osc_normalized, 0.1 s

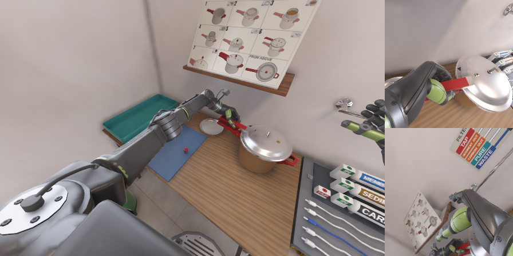R 457 -204 474, 59 79 16, 79 -61 10, 96, tips 15 -12 123, 21 106 124, 4 106 125, -13 107 122, -28 104 102. L 663 47 178, -35 -67 -66, -93 32 17, 18, tips 13 -27 123, 21 -62 124, 5 -56 121, -13 -67 122, -28 -67 109. Base. Head 26 44. Camera 96 36 645, 65 32 -69, 44 -90 0

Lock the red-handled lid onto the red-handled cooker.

[0.000, 0.000, 0.000, 0.000, 0.000, 0.000, -1.00, 0.000, 0.000, 0.000, 0.000, 0.000, 0.000, 0.000, 0.000, 0.000, 0.000, 0.000, 0.000, 0.000, 0.000, 0.000, 0.000, 0.000, 0.000, 0.000, 0.000, 0.000, 0.94, -0.008, 0.051, 0.046, -0.002, -0.029, 0.018, 0.000, 0.000, 0.000, -0.006, -0.016, 0.001, 0.000, 0.000, 0.000, 0.000, 0.000, 0.000, 0.000, 0.000]
